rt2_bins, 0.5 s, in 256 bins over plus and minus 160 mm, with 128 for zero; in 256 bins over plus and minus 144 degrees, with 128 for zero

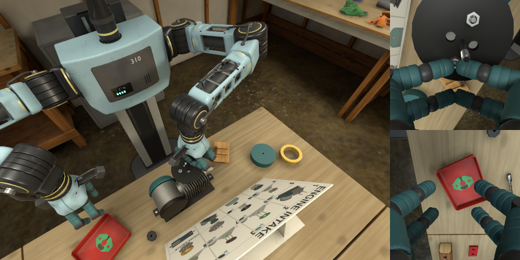R 411 -265 216, 0 0 -100, 100 0 0, 41, tips 18 -29 131, 19 29 131, -19 28 131, -19 -29 131. L 439 43 182, 0 0 -100, -94 -35 0, 0, tips 19 8 109, 19 -8 109, -19 -6 108, -19 6 108. Base. Camera 706 -87 723, -54 28 -79, 54 84 -7

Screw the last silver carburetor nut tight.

0 128 128 128 128 128 128 160 128 128 128 128 128 128 128 128 128 128 128 128 142 122 128 128 128 73 255 128 126 126 128 131 126 128 130 127 128 126 127 128 128 128
